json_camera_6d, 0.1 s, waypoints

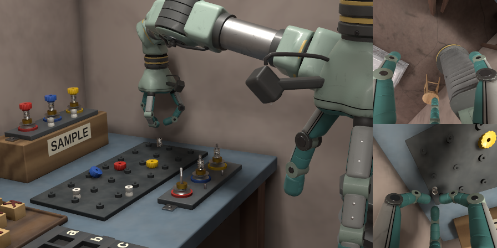R -69 3 1442, 2 96 28, -99 7 -15, 20, tips 0 -18 133, 16 9 132, -16 9 133. L 153 74 487, 3 96 28, -59 -21 78, 142, tips 0 82 147, 71 -41 147, -71 -41 147. Base. Camera 468, -2 -96 -28
{"right": {"position": [-0.069, 0.003, 1.442], "rotation": [0.158, 0.269, -0.950, -0.987, 0.066, -0.146], "gripper": 0.020, "thumb": [0.000, -0.018, 0.133], "index": [0.016, 0.009, 0.132], "middle": [-0.016, 0.009, 0.133]}, "left": {"position": [0.153, 0.074, 0.487], "rotation": [-0.809, 0.184, -0.558, -0.587, -0.211, 0.782], "gripper": 0.142, "thumb": [0.000, 0.082, 0.147], "index": [0.071, -0.041, 0.147], "middle": [-0.071, -0.041, 0.147]}, "base": [0.000, 0.000, 0.000]}

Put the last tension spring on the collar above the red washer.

{"right": {"position": [-0.070, 0.009, 1.444], "rotation": [0.170, 0.270, -0.948, -0.985, 0.068, -0.158], "gripper": 0.020, "thumb": [0.000, -0.018, 0.132], "index": [0.016, 0.009, 0.132], "middle": [-0.015, 0.010, 0.133]}, "left": {"position": [0.153, 0.074, 0.487], "rotation": [-0.809, 0.184, -0.558, -0.587, -0.213, 0.781], "gripper": 0.142, "thumb": [0.000, 0.082, 0.147], "index": [0.071, -0.041, 0.147], "middle": [-0.071, -0.041, 0.147]}, "base": [0.000, 0.000, 0.000]}
